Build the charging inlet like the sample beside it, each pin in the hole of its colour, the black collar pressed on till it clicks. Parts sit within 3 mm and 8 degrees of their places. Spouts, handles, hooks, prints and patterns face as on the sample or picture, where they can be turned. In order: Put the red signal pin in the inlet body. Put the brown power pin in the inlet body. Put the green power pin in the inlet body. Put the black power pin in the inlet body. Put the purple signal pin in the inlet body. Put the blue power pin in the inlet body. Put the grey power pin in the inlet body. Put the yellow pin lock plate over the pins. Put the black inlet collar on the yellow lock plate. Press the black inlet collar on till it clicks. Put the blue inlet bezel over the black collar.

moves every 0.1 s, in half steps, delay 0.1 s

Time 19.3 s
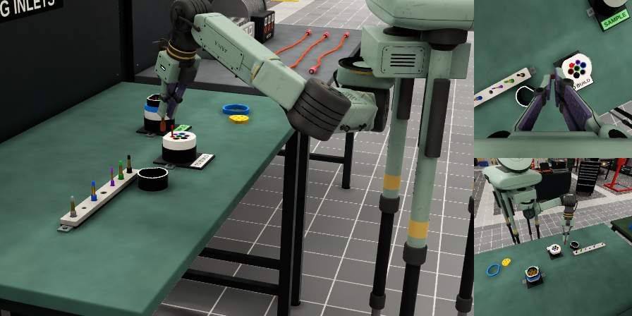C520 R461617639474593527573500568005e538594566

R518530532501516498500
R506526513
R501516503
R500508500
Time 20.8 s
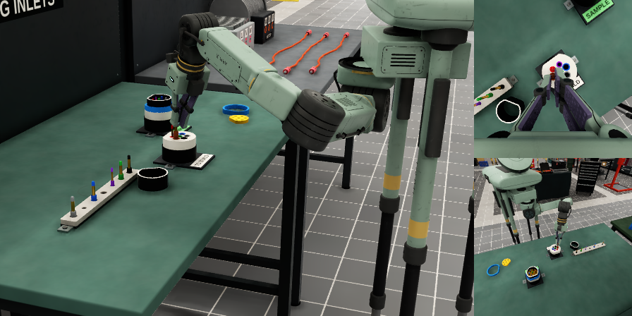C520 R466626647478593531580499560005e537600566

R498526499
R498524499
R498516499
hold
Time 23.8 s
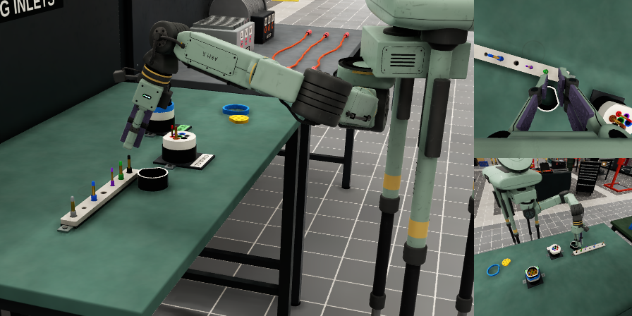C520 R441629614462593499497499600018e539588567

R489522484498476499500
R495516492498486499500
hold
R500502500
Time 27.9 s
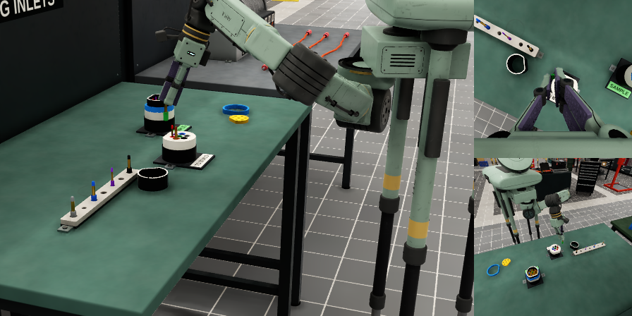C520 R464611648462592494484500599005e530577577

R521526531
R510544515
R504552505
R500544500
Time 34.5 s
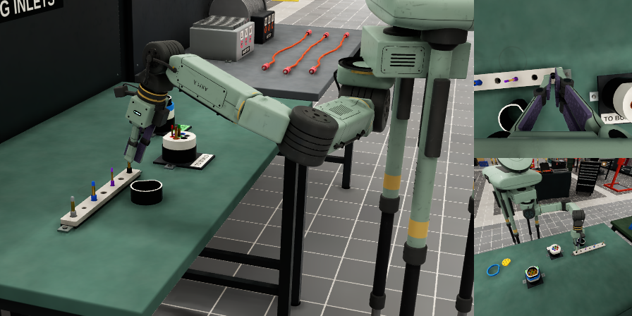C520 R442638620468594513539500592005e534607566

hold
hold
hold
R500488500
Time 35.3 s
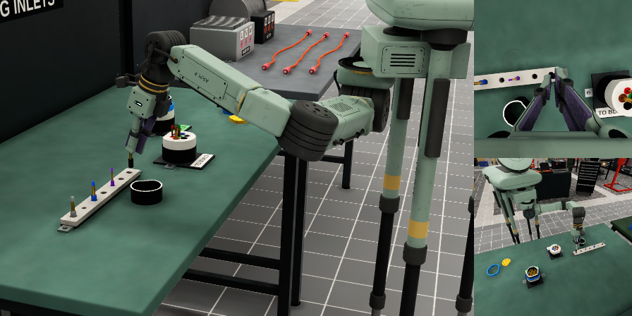C520 R445629623469594515544500590005e534603566

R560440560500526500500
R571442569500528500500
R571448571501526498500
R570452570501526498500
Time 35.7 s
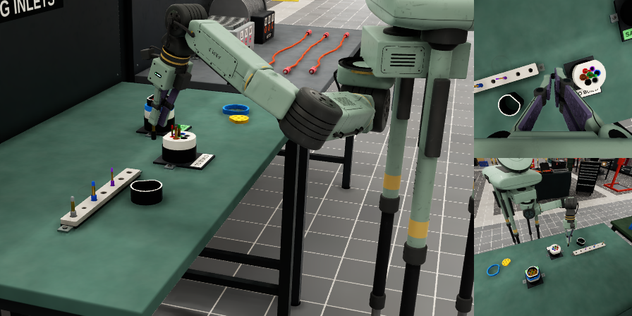C520 R457619635471594520558501581005e535599567

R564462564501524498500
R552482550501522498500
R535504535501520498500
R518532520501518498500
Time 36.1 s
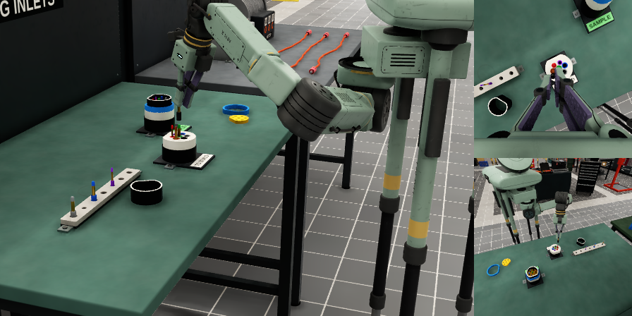C520 R470613647476594525572500569005e534595568

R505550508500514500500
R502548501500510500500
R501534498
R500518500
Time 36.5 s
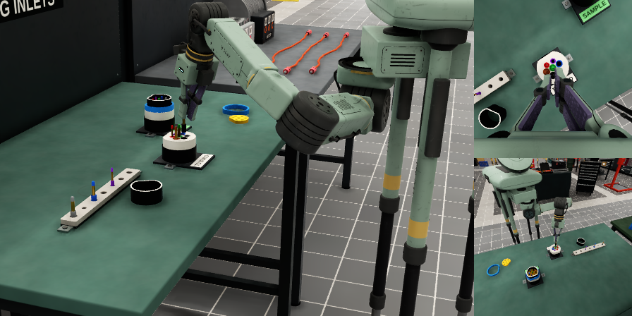C520 R470621648478594527577500563005e534601567

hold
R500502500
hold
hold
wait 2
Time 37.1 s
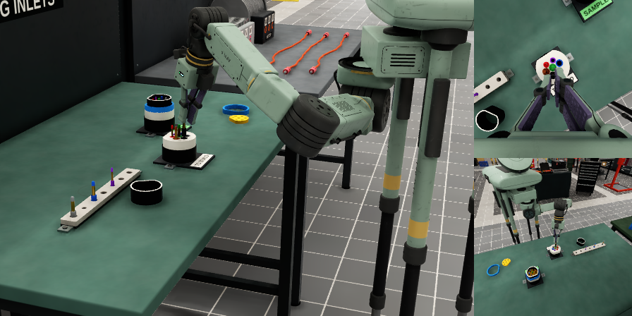C520 R470623648478594526577500564005e534602566

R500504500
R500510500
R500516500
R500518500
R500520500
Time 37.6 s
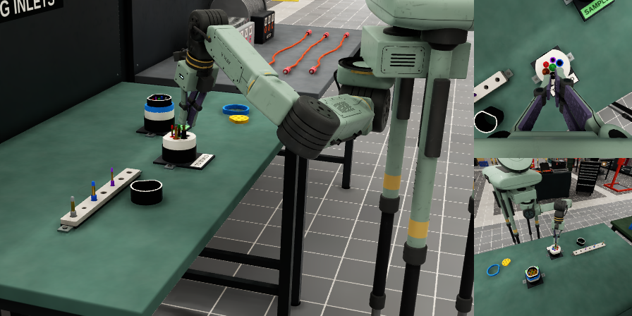C520 R470625648478594527577500564005e534604566

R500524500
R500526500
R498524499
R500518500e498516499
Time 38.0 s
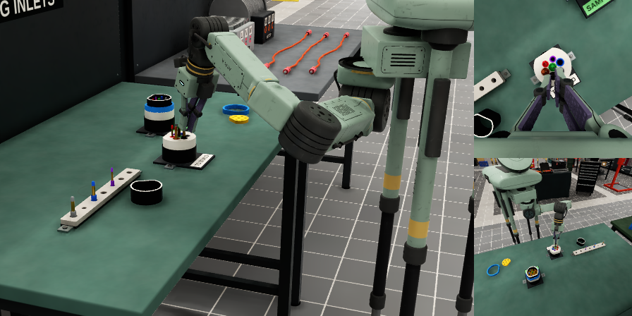C520 R470629648477594527577500564005e535606565

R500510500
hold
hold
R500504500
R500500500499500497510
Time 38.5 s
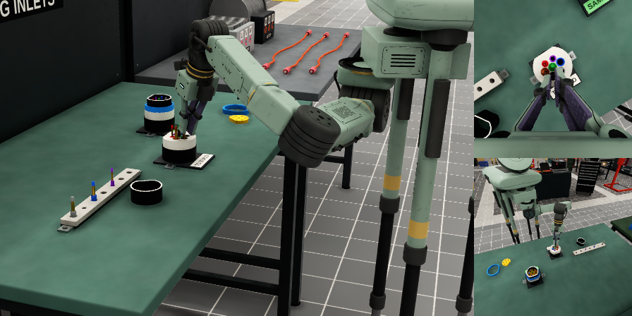C520 R470630648477594527577501564005e535607565

R500500500499500497505
R500500500500500500500
hold
hold
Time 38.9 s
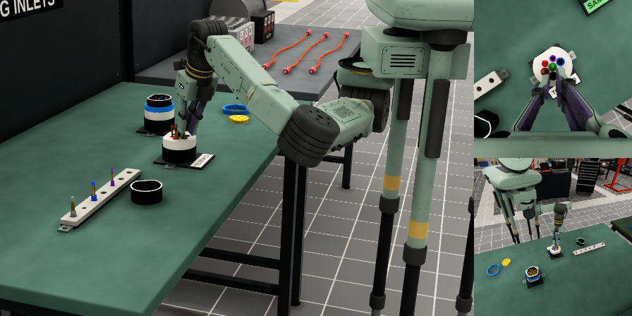C520 R470630648478594527577500564011e534607566

hold
R500490500
R498480499500500500507
R498476496500492500500
R494478491500484500500
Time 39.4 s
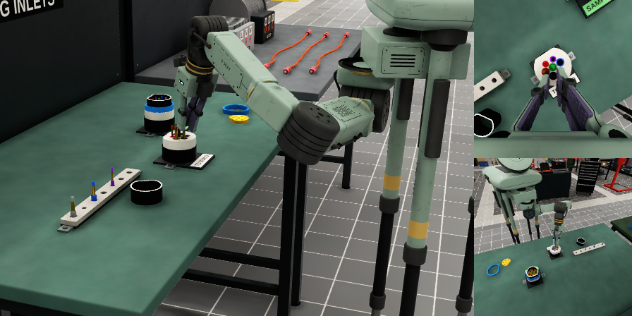C520 R470627648477594526576500565018e534605566

R485482482498474499500
R478486470498468499500
R472490465501464498500
R468494460501462498500
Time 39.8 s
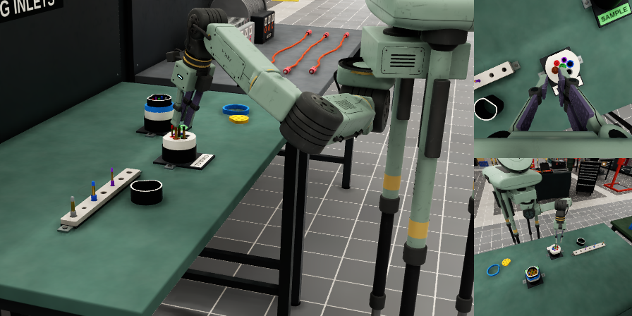C520 R466623643473594521560500580018e536600566

R466498456500460500500
R464500455498460499500
R464502455498462499500
R464504452500462500500
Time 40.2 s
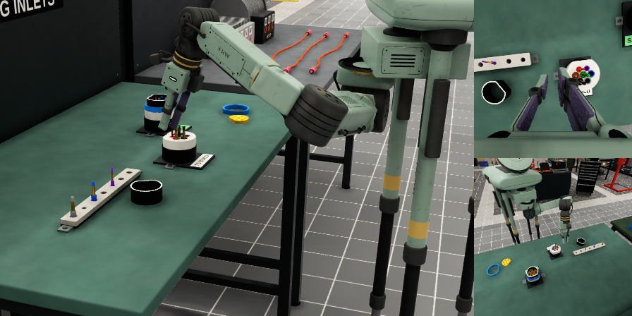C520 R458623633469594512535499594018e538596566

R464504452500462500500
R463504449500460500500
R462506451498462499500
R462506451498462499500
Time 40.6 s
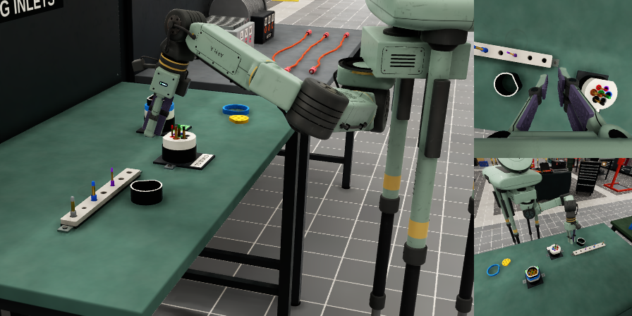C520 R451624623468595503507499600018e538593567

R464508455500462500500
R465508453500462500500
R467510454498462499500
R468512457498462499500
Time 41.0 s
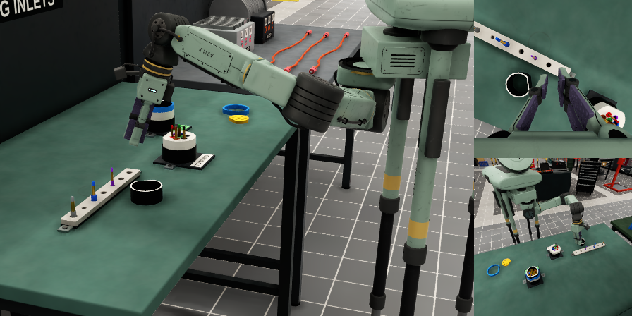C520 R443626613469595494479499598018e535590569

R468516460500462500500
R470516461500462500500e480502509
R476518467500466500500e480504509
R482522475498470499500e483504508
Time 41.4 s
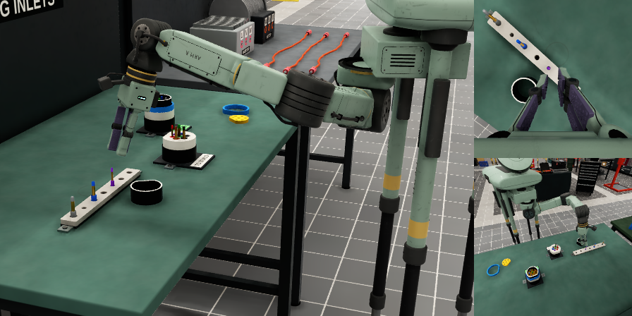C520 R437630605473595486453499588018e531590571

R489518487497478501500
R496514495499486502500
R498506499500494500500
hold
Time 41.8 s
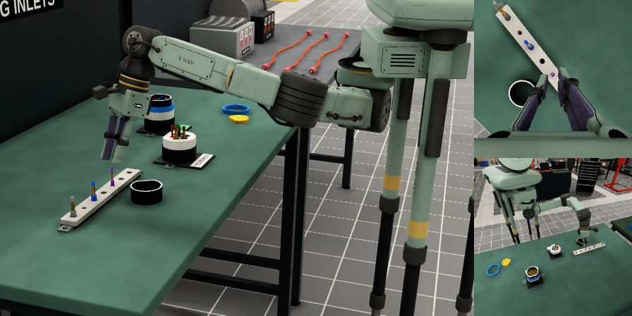C520 R435633603474595483444500583018e529591572

R500500500
hold
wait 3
R500512500
R500522500
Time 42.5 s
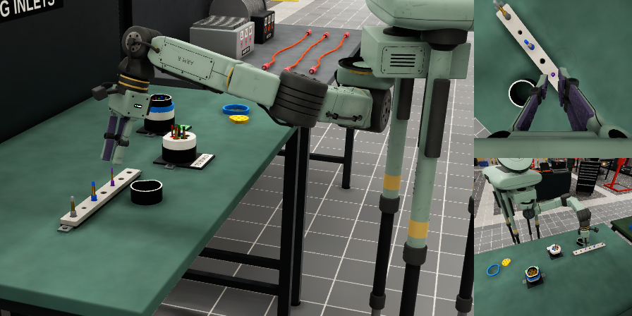C520 R435633603475595482444500583018e529591572

R500528500
R502524501
R502516501
hold
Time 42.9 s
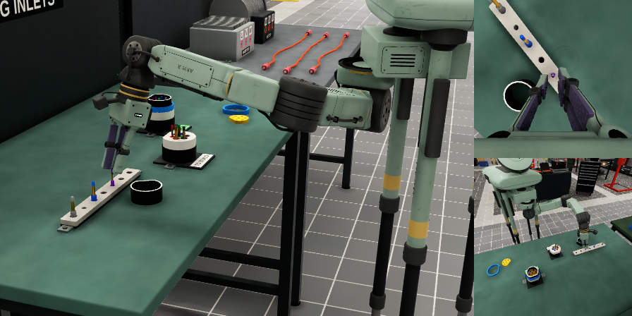C520 R436638603475595482444500583018e529593571

hold
R500498500500500500482
hold
hold
hold
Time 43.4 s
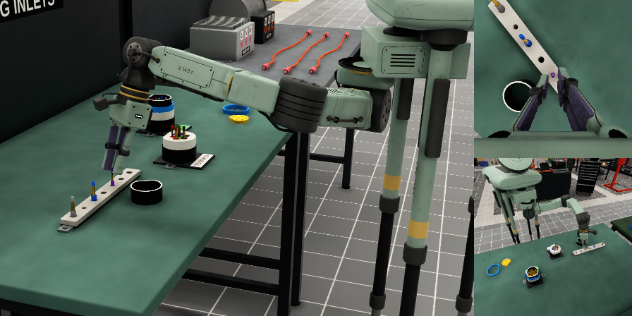C520 R436638603475595482444500583010e530593571

hold
hold
hold
hold
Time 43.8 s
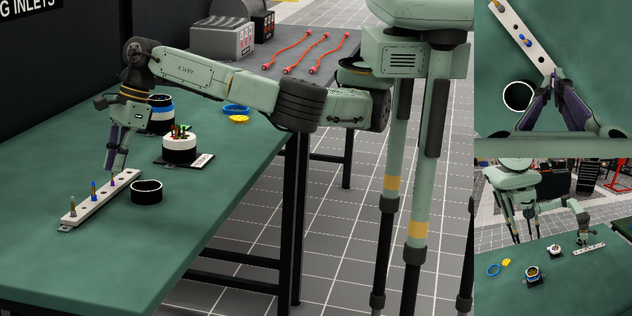C520 R436638603475595482444500583003e530593571

hold
hold
R500488500
R502476501
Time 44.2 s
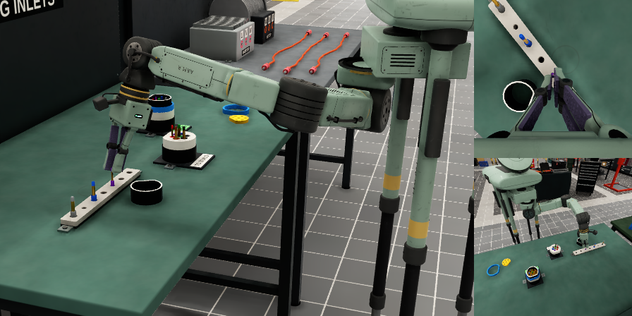C520 R436637603475595482444500583003e530593571

R506462513500494500500
R515454530500490500500
R529452557500486500500
R539452578500482500500
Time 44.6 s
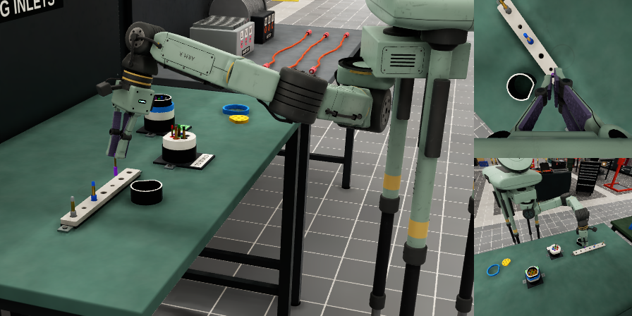C520 R439628609475595481438500579003e529587574

R547458589500482500500
R548462595501482498500
R549464597501482498500
R549464597501482498500
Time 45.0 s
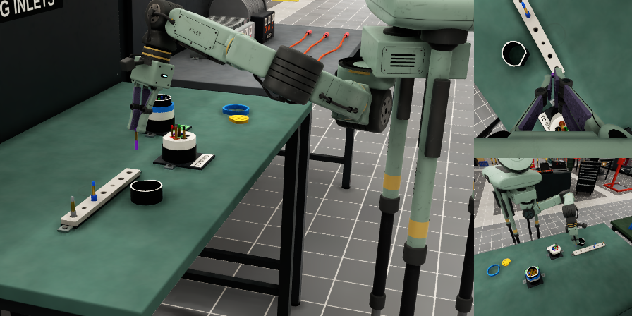C520 R449620629478595478429500570003e525578580

R549466597500482500500
R548468595501482498500
R544472592503484499500e471470548
R542478584503484499500e474474547
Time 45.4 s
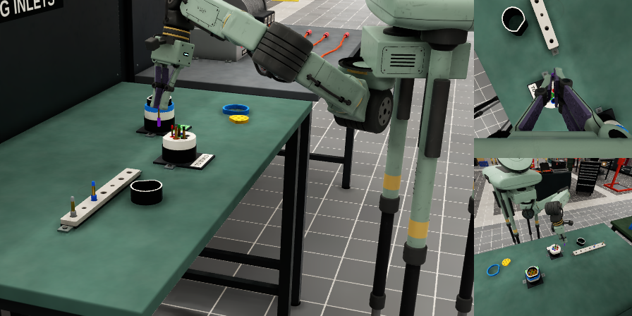C520 R459613649481595476420499560003e520570590

R534496567500484500500e476484539
R524514545500486500500e471508525
R510536522501490498500e469534505
R503550507501492498500e477538495
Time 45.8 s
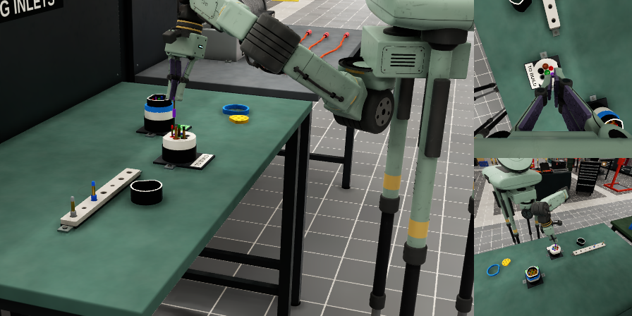C520 R464615659483595474415499552003e514571595

R500548500500494500500
R500534500
R500518500
hold
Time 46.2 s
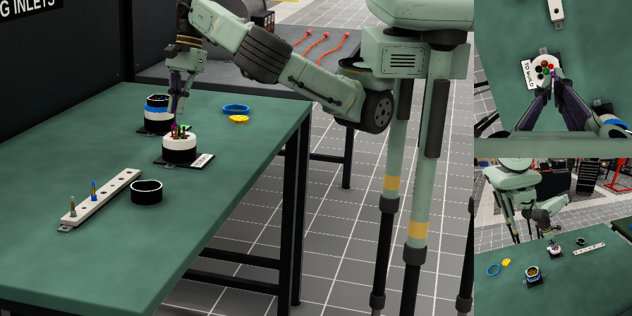C520 R464623660484595473413499550003e513575595

hold
hold
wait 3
R500506500
R500512500
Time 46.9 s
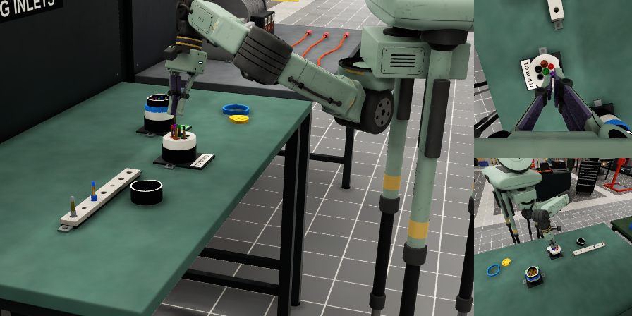C520 R464623659484595474413499550003e513575594

R500516500
R500516500
R500520500
R500524500
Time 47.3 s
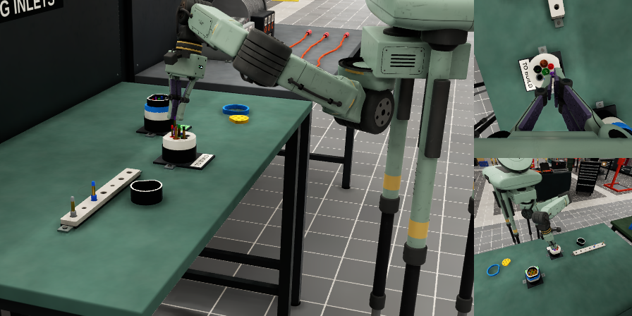C520 R464627659484595473413499550003e512576594

R500524500
R500522500
hold
R500508500
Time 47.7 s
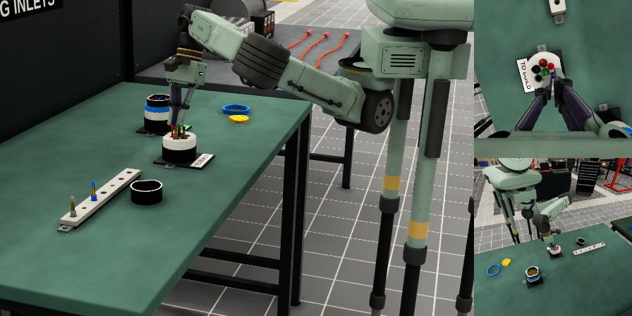C520 R464630659483595473413499550003e512577594

R498508499501500498500
hold
hold
R500504500
R500500500501500498510
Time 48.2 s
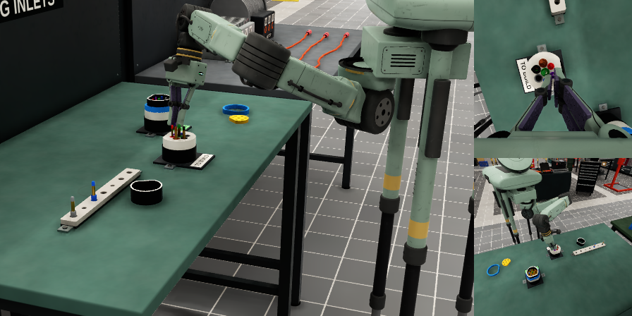C520 R464630659484595473413499550003e512578594

R500500500501500498503
hold
hold
hold
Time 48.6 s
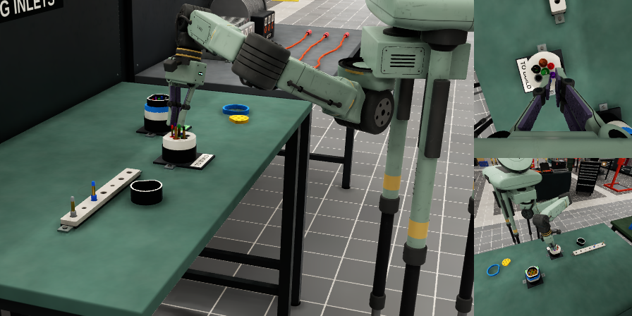C520 R464630659484595474413499550008e512578594

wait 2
R500488500500500500510
R499476497500502500500
R493462484499510502500
R485460467499518502500
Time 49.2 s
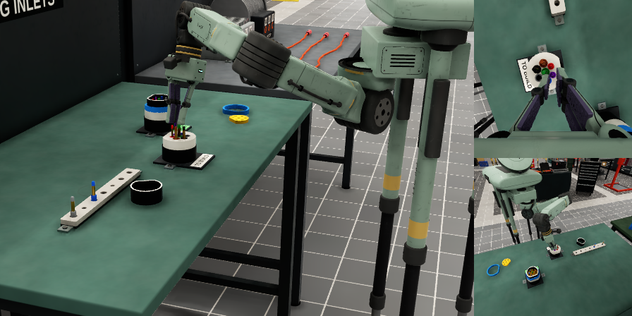C520 R464626659484595474414499551018e513576593

R474468439499526502500
R463480414499532502500
R457494401498532503500
R453502397496530502500e542538442
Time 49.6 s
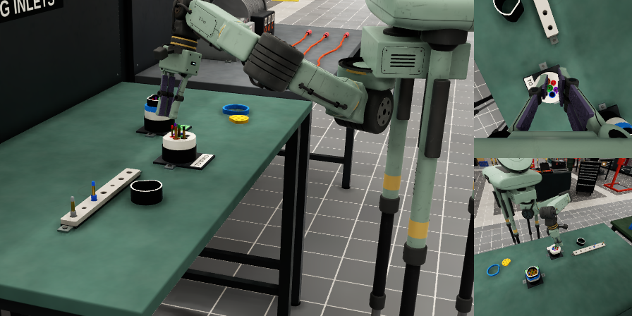C520 R458620645478595477426499567018e522579583

R455508400496530502500e537540450
R454512399498530503500
R455512398498528503500
R456512399499528502500
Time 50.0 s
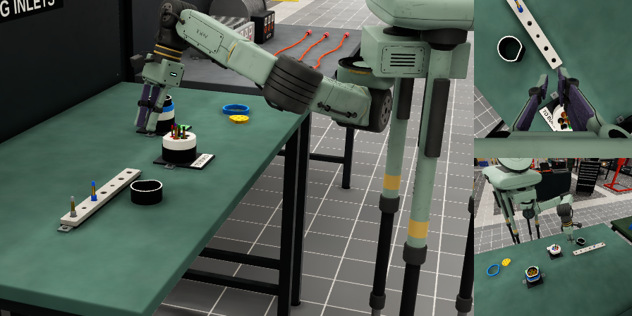C520 R448622623472594482442499581018e530588573

R455512398496528502500
R454514395496530502500
R455516400498530503500
R458518404498530503500
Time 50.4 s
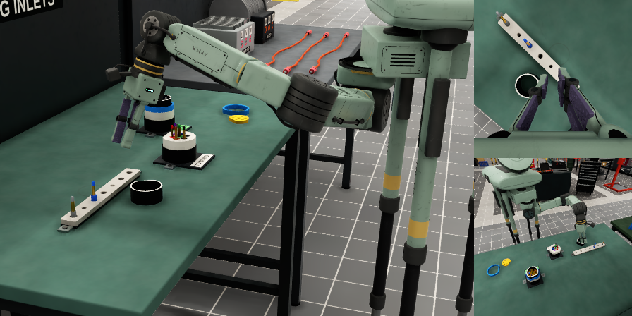C520 R438625601468594487460499592018e535594568

R461526411498530503500
R467530424498526503500
R479528454498520503500
R489524479499512502500
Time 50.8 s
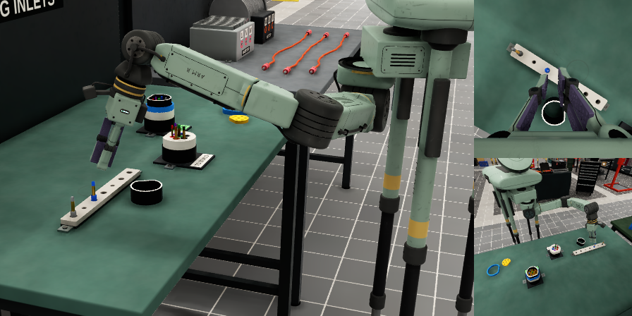C520 R431630584464593493479499598018e536601566

R497514493499506502500
R498504499
hold
hold
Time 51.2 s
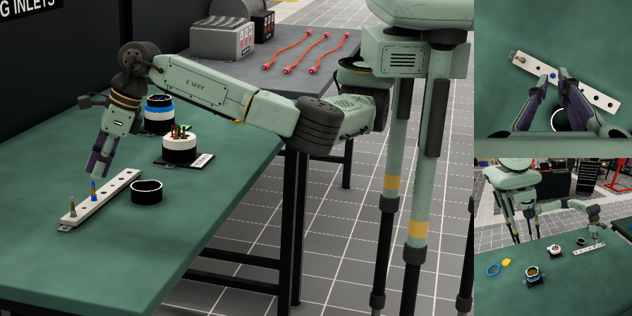C520 R430633582463593494483500599018e537602565

R500502500
hold
R500500500
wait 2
R500510500
R500522500
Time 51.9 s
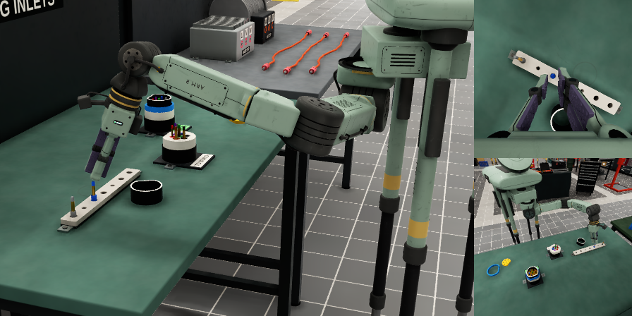C520 R430633582463593494483500599018e537602565

R500528500
R500524500
R500514500
hold
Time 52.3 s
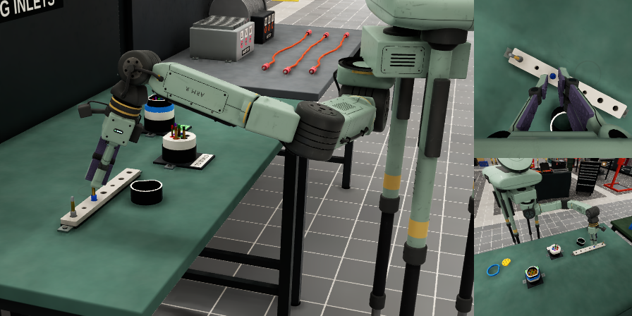C520 R430638582463593494483500599018e537605564

hold
R500500500500500500482
hold
hold
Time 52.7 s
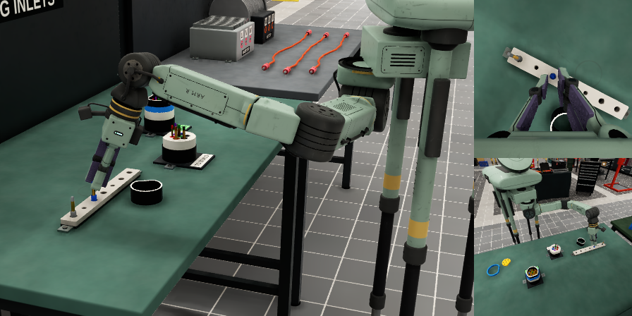C520 R430638582463593494483500599012e537605564

hold
hold
hold
hold
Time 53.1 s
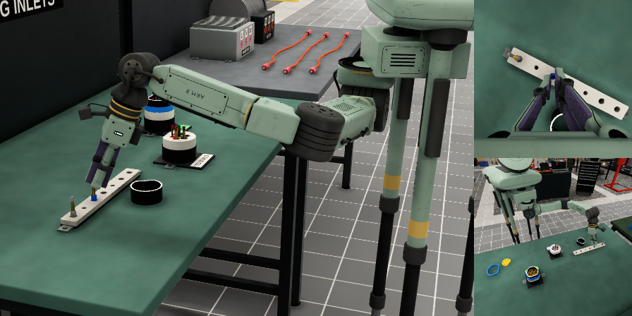C520 R430638582463593494483500599006e537605564

hold
hold
hold
R500488500
R502476501
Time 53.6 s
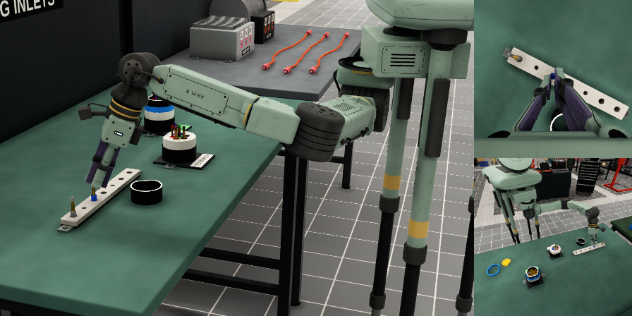C520 R430638582463593494483500599005e537604565

R508464514
R515458530
R528456554e503480502
R539460575
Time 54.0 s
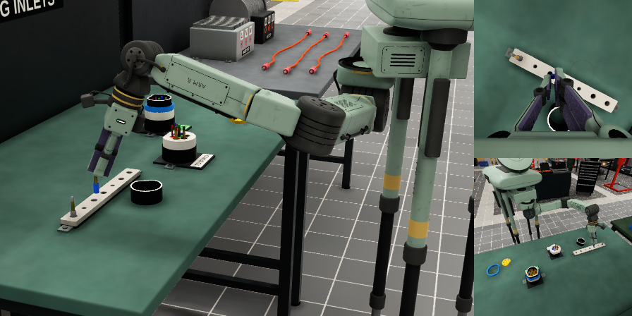C520 R432630586463593494483500599005e538600565

R547464589
R548468595
R550472598
R549476597
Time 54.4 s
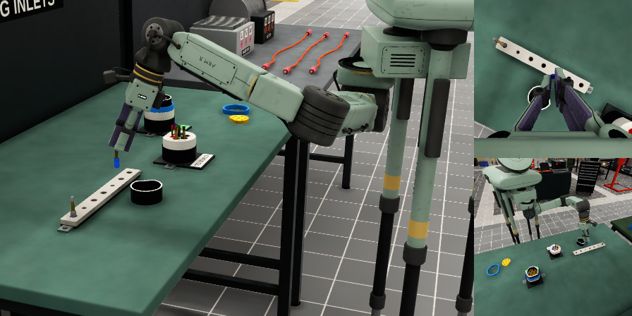C520 R442623605462592493483500599005e539595566

R550476598
R550474598
R550474598
R550476598e475472522
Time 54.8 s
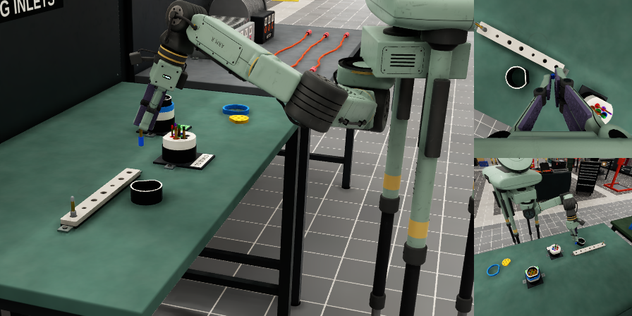C520 R452618625462592493483500599005e536588569

R550476598
R549476597
R548480595
R546488586
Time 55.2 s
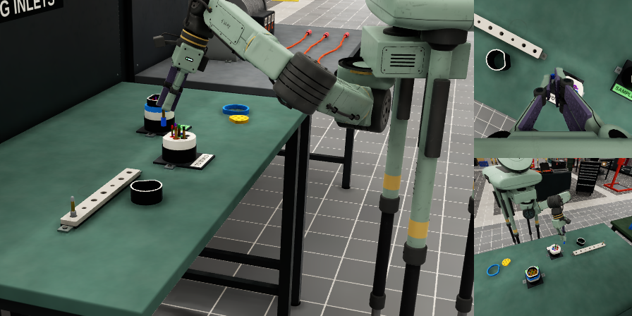C520 R463613646462592493483500599005e530580576

R535502566
R522518544503502499500
R510538522
R502552508
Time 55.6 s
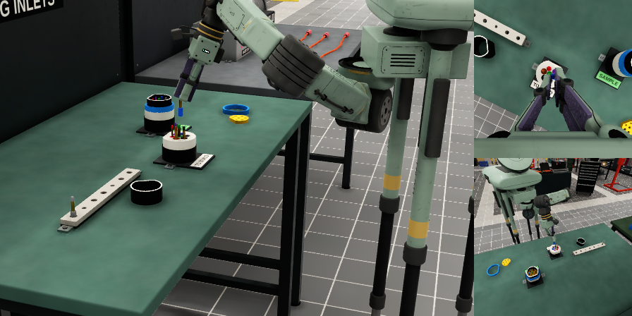C520 R470614658462592494484499599005e526578580

R499548502
R500534500
R501516498
hold
